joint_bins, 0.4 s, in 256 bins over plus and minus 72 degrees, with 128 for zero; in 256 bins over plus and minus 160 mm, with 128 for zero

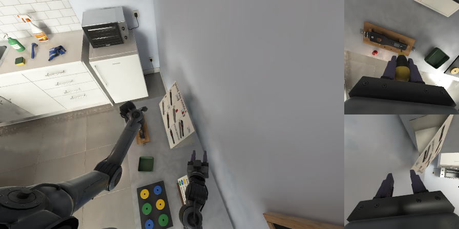R joints -16 6 -42 110 34 -27 -28, 437 -14 299, 87 19 -46, -35 89 -29, 46. L joints 13 6 10 78 62 -95 68, 442 418 192, -1 -2 -100, -61 -79 2, 30. Torso joints 746. Base. Camera 218 31 1012, 44 24 -87, 48 -88 0

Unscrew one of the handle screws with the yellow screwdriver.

128 128 128 128 128 128 128 124 129 128 127 126 135 128 151 1 128 128 128 128
